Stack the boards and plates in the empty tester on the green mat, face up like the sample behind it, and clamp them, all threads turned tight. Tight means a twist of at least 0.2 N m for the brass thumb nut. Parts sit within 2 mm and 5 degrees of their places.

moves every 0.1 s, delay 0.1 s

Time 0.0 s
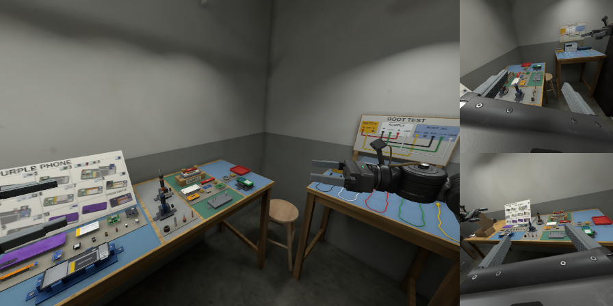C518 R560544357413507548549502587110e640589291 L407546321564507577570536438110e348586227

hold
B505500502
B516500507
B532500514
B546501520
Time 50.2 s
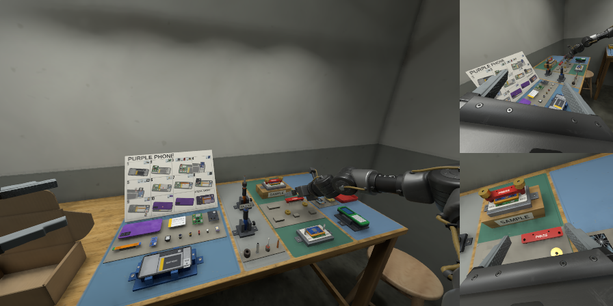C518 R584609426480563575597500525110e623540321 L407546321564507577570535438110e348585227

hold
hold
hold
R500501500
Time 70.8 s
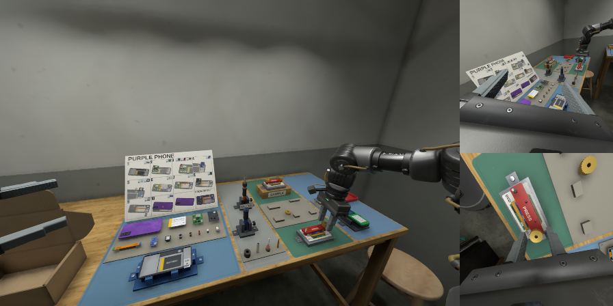C518 R593612374493600500490500600033e620525318 L407546321564507577570535438110e348585227

R501501500500496497500
hold
hold
hold
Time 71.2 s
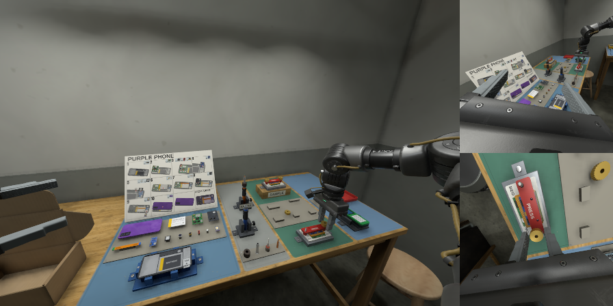C518 R593612374500600500479500598032e616523320 L407546321564507577570536438110e348585227

hold
R501500500500521500487
R500500500500543500500
R500500500500557500500e501500499
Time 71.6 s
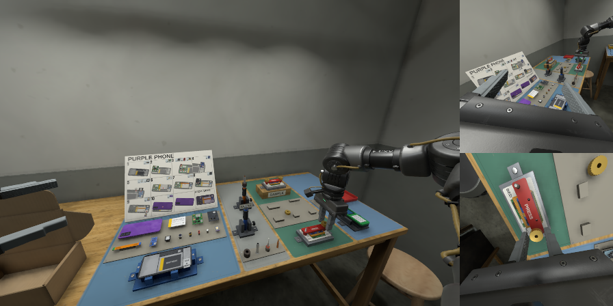C518 R593612374500600500495501600032e617523320 L407546321564507577570536438110e348586227

R500500500501559500500
R500500500501559500500
R500500500500560500500e500498499
R500500500500560500493
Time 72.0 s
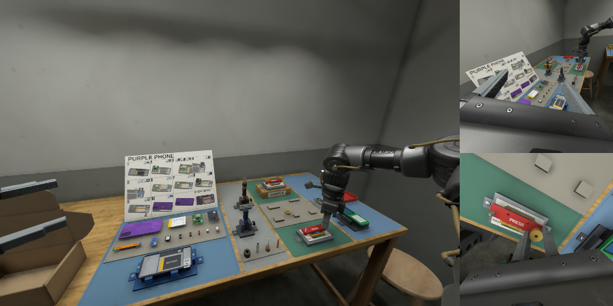C518 R593612373500600500566500575024e617524320 L407546321564507577570536438110e348586227

R500500500500559500500
R500500500500559500500e500500499
R500500500500559500504
R500500500500559500500
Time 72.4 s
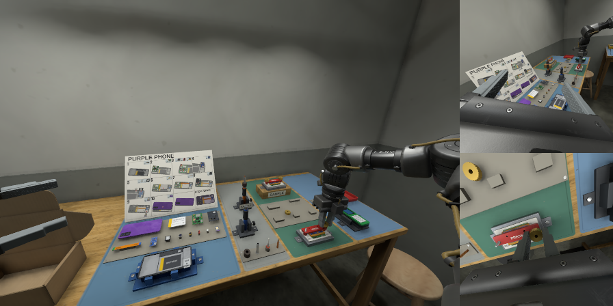C518 R593612374500600500600500507024e617524320 L407546321564507577570536438110e348585227

R500500500500560500500e500499500
R500500500500560500500
R500500500500560500500
R500500500500559500500e500500500
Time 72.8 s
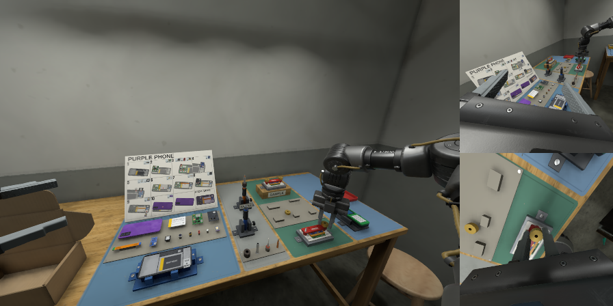C518 R593612374500600500576500435024e617524320 L407546321564507577570536438110e348585227

R500500500500559500500
R500500500500559500500e498497500
R500500500500559500500
R500499500500559500500
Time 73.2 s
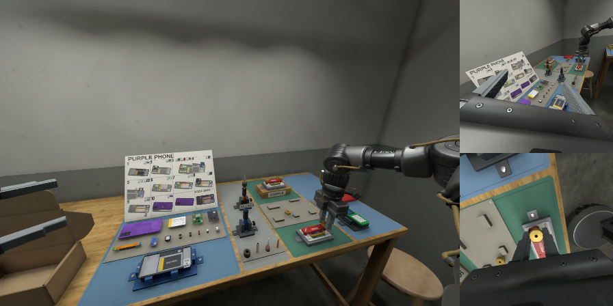C518 R593612374500600500508500400024e617524320 L407546321564507577570536438110e348585227

R500499500500560500500e500499500
R500499500500560500500
R500499500500559500500
R500499499500560500500e499499500
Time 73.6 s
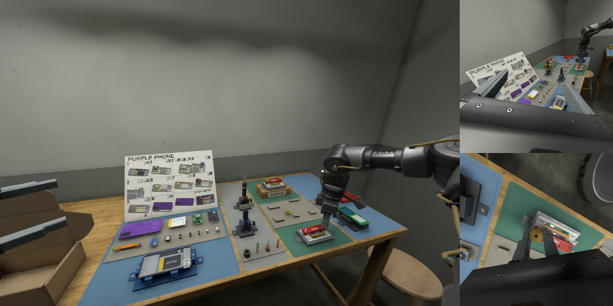C518 R593612374500600500436500423024e617524320 L407546321564507577570536438110e348586227

R500499499500560500500
R500499499500559500500
R500499499500559500500
R500499499500560500500
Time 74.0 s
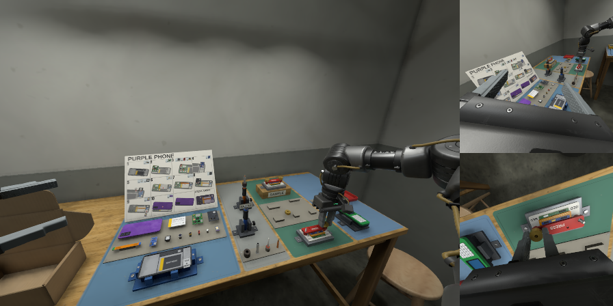C518 R593612373500600500400500491024e618524320 L407546321564507577570535438110e348585227

R500499499500556500500
R500499499500537500500
R500499499500517500500
hold
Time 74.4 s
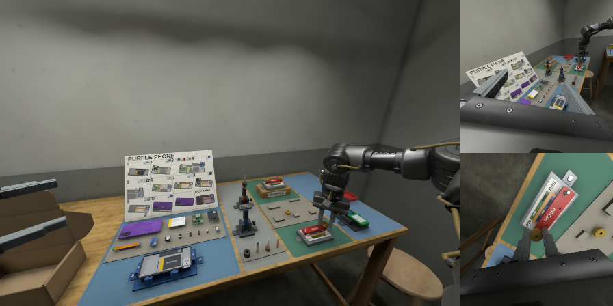C518 R593612373500600500413500550024e619526320 L407546321564507577570536438110e348585227

hold
hold
R500499499500477500510
R500499499500453500508
R500499499500438500500
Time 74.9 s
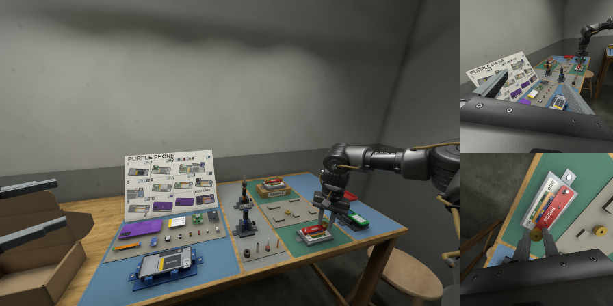C518 R593612373500600500411500545024e619526320 L407546321564507577570536438110e348585227

R500499500500436500500
R500500500500437500500
R500500501500437500500
R500500500500437500500
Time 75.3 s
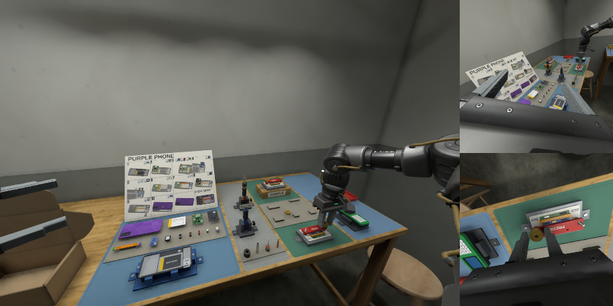C518 R593612374500600500406500465032e617523320 L407546321564507577570536438110e348585227

R500499500500436500500
R500499500500437500500
R500500500500437500500
R500500499500437500500
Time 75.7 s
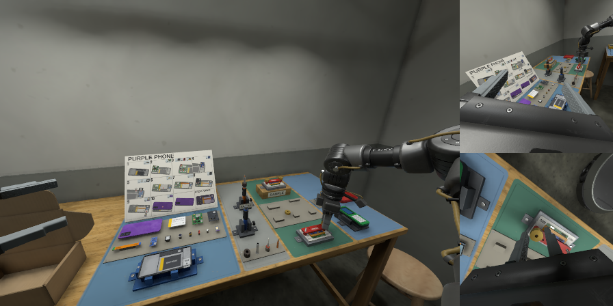C518 R593612374500600500462500407032e615519320 L407546321564507577570536438110e348585227

R500500499500436500500
R500499500500437500500
R500500500500436500500
R500500500501436500500
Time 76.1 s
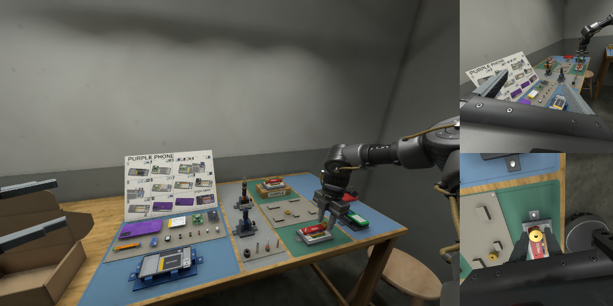C518 R593612373500600500543500410032e611515320 L407546321564507577570536438110e348585227

R500500500500437500500
R500500500500437500500
R500500500500437500500
R500500500500437500500
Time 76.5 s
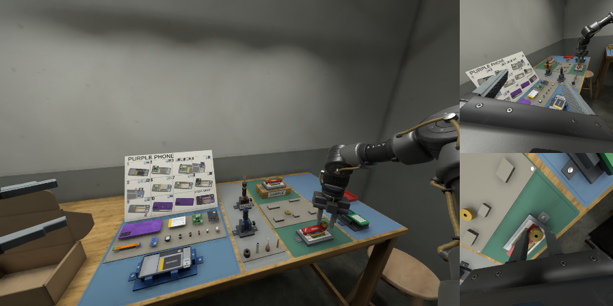C518 R593612374500600500596500471032e607510320 L407546321564507577570536438110e348585227

R500499500500437500500
R500499499500437500500
R500500500500437500500e497497499
R500500500500437501500e502500499
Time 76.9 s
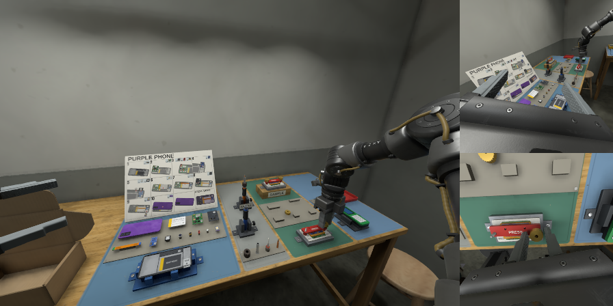C518 R593612373500600500586500552032e602506320 L407546321564507577570536438110e348585227

R501500500500436501500e504502499
R501500500500437500500e499498500
R500500500500437500500e500500500
R499499500500437500500
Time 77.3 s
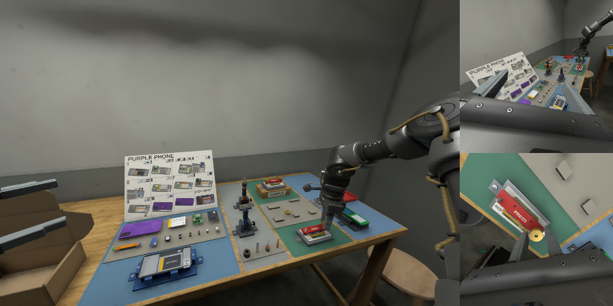C518 R593612373500600500519500598032e602506320 L407546321564507577570536438110e347586227

R500500500500445500487
R500500500500483500500
R500500499500527500500
R500500500500556500500
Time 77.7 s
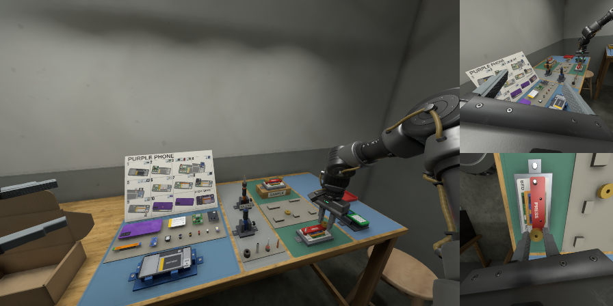C518 R593612374500600500457500590024e600505320 L407546321564507577570536438110e348586227

R500500500500563500500
R500500500500563500493
R500500500500563500504
R500500500500564500500
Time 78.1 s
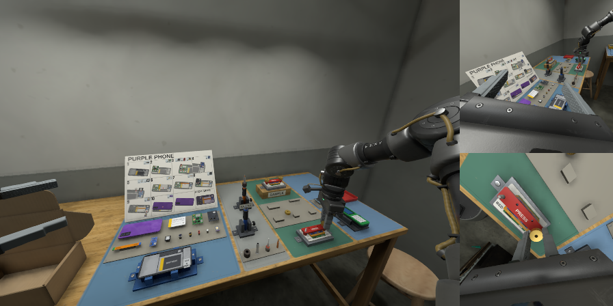C518 R593612374500600500531500595024e605508320 L407546321564507577570536438110e348586227

R500499500500564500500
R500499500500563500500
R500499500500563500500
R500499500500563500500
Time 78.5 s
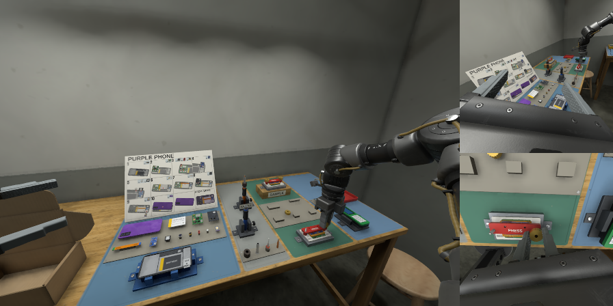C518 R593612373500600499591500540024e609513320 L407546321564507577570536438110e348586227

R500499500500564500500e511514500
R500499500500564500500
R500499500500563500500
R500499500500564500500
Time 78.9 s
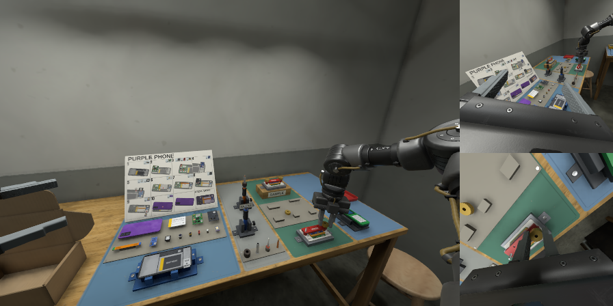C518 R593612373500600500592500460024e613517319 L407546321564507577570536438110e348585227

R500499500500564500500
R500499500500564500500
R500499500500564500500
R500499500500563500500
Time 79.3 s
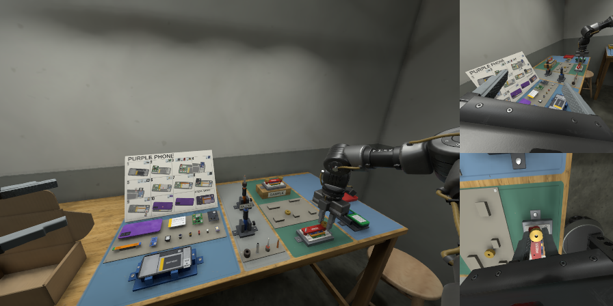C518 R593612373500600500531500405024e616521320 L407546321564507577570536438110e348585227

R500499500500563500500
R500499500500564500500e501502500
R500499500500563500500
R500499500500564500500e499499500
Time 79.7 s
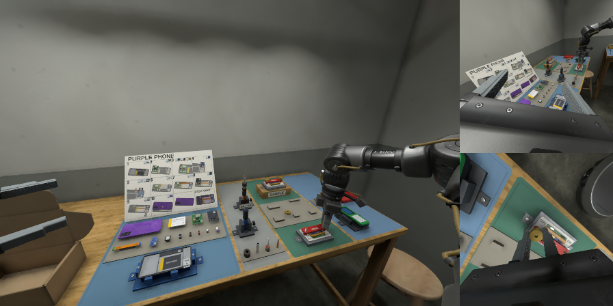C518 R593612374500600500451500413024e617524320 L407546321564507577570536438110e348585227

R500499499500564500500
R500499499500564500500
R500499499500563500500
R500499499500563500500
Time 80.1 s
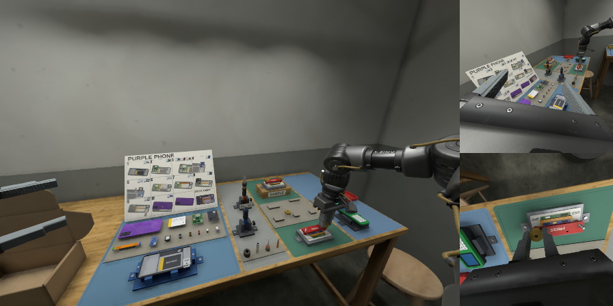C518 R593612373500600500402500478024e618524319 L407546321564507577570535438110e348585227

R500499499500560500500
R500499499500541500500
hold
hold
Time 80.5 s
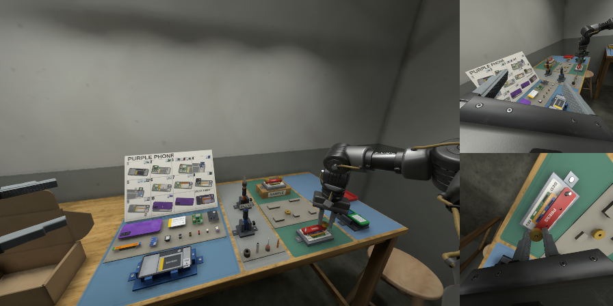C518 R593612373500600500413500550024e619526320 L407546321564507577570536438110e348585227

hold
R500499500500477500510
R500499500500454500508
R500499500500438500500
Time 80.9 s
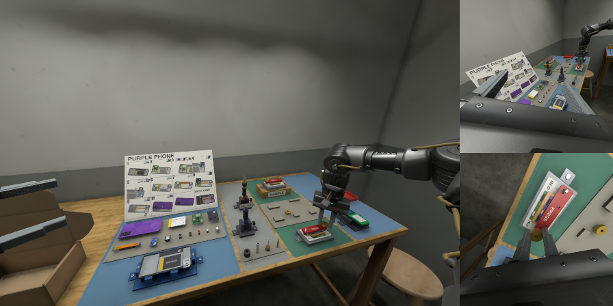C518 R593612373500600500412500547024e619526320 L407546321564507577570536438110e348585227

R500499499499436500500
R500500499500436500500
R500500500500437500500
R500500500500437500500
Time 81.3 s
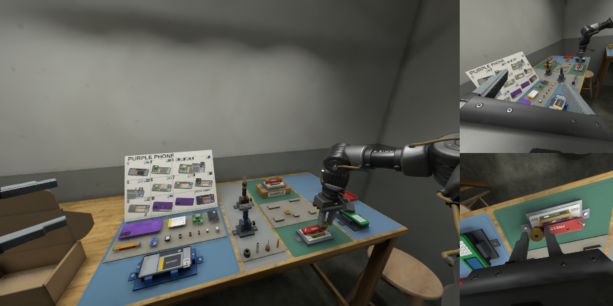C518 R593612374500600500406500467032e617523320 L407546321564507577570536438110e348585227

R500499500500436500500
R500499500500436500500
R500500500500436500500
R500500500500436500500
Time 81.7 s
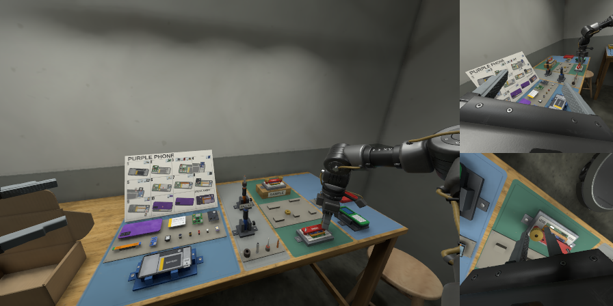C518 R593612374500600500461500408032e615519319 L407546321564507577570536438110e348585227

R500500500501437500500
R500499499501437500500
R500500499500437500500
R500500500500437500500
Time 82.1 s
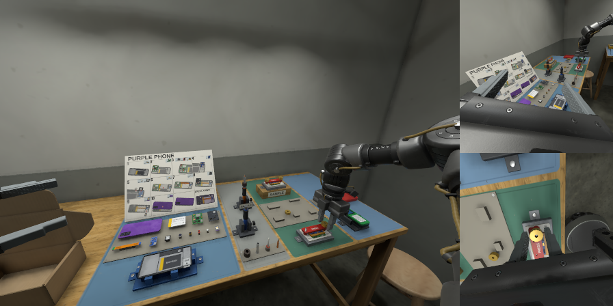C518 R593612373500600500542500409032e612515319 L407546321564507577570536438110e348585227

R500500500500437500500
R500499500500436500500e492491500
R500499500500436500500
R500500500500437500500
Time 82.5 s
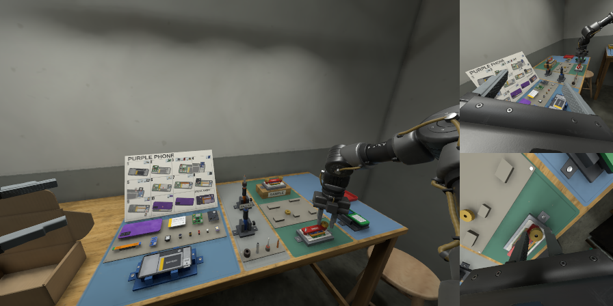C518 R593612373500600500596500470032e608511319 L407546321564507577570536438110e348585227

R500500500500437500500
R500500500500436500500
R500499500500436500500e494494500
R501500500500436500500
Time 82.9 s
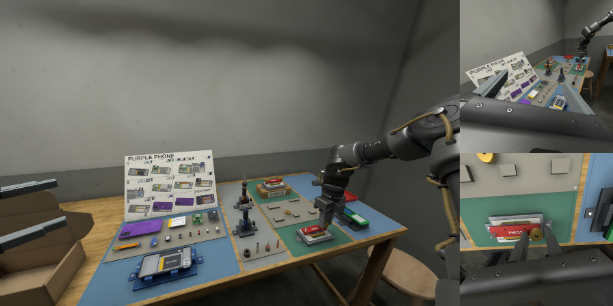C518 R593612374500600500586500551032e603507320 L407546321564507577570536438110e348585227

R501500500500437501500e501500499
R501500500500437500500e500500499
R499500500500437500500e503502499
R499500500500436500500
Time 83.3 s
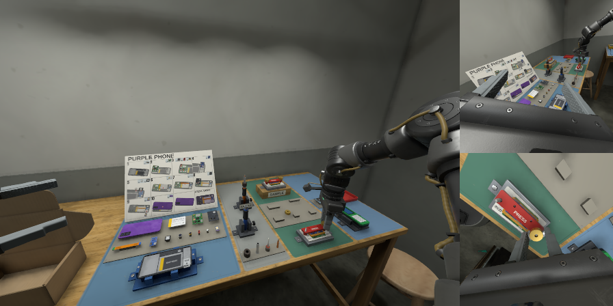C518 R593612374500600500520500598032e602506320 L407546321564507577570536438110e348585227

R500500500500444500487
R501500500500483500500
R500499499500527500500
R500500500500556501500
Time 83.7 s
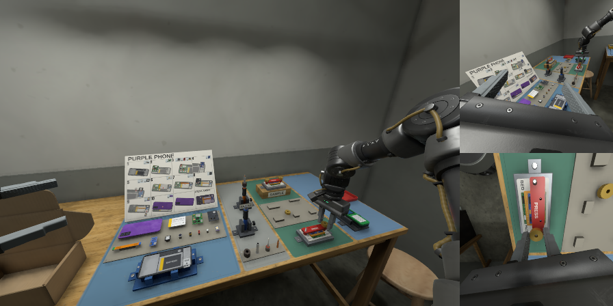C518 R593612374501600500457500590025e601505320 L407546321564507577570536438110e348585227

R500499500500563501500
R500499500500563500493
R500499500500564500504
R500499500500564500500
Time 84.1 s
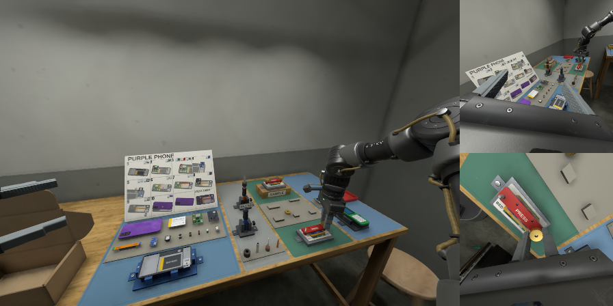C518 R593612373500600500531500595024e605508320 L407546321564507577570536438110e348585227

R500499500500563500500
R500499500500564500500
R500499500500564500500
R500499500500564500500
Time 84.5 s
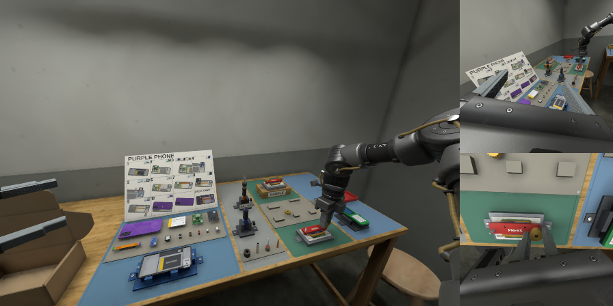C518 R593612373500600500591500540024e609512319 L407546321564507577570536438110e348585227

R500499500500564500500e511513500
R500499500500563500500
R500499500500563500500
R500499500500564500500
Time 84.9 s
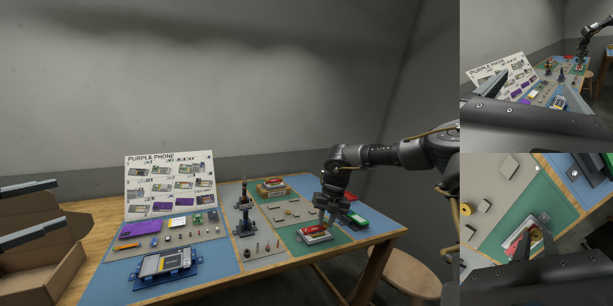C518 R593612373500600500591500459024e613517319 L407546321564507577570536438110e348585227

R500499500500564500500
R500499500500563500500
R500499500500563500500
R500499500500564500500
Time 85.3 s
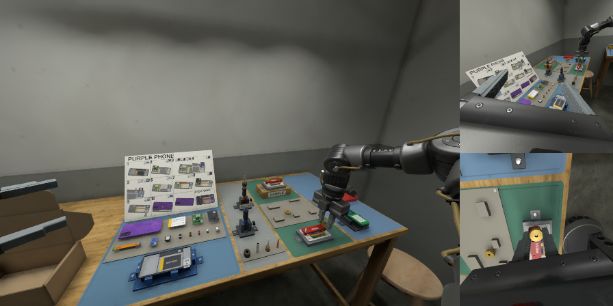C518 R593612373500600500531500405024e616521319 L407546321564507577570536438110e348585227

R500499500500563500500
R500499500500563500500e501502500
R500499500500563500500
R500499499500564500500e499499500
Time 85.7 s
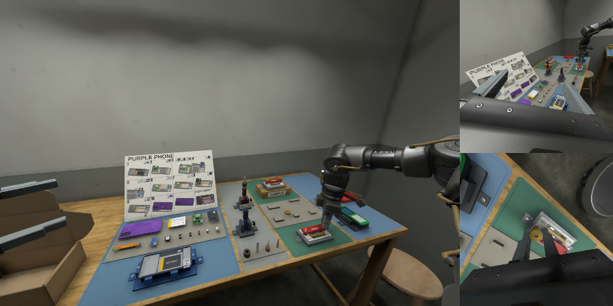C518 R593612374500600500451500413024e617524320 L407546321564507577570536438110e348585227

R500499499500564500500
R500499499500563500500
R500499499500564500500
R500499499500564500500
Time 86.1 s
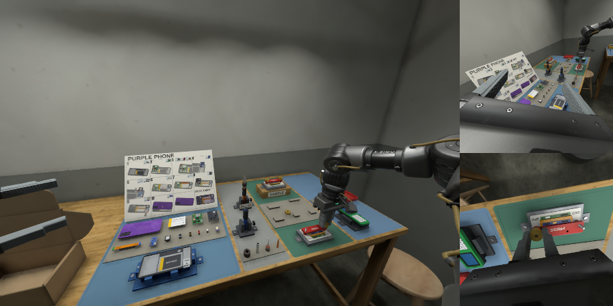C518 R593612373500600500402500478024e618524319 L407546321564507577570535438110e348585227

R500499499500560500500
R500499499500540500500
R500499499500519500500
hold
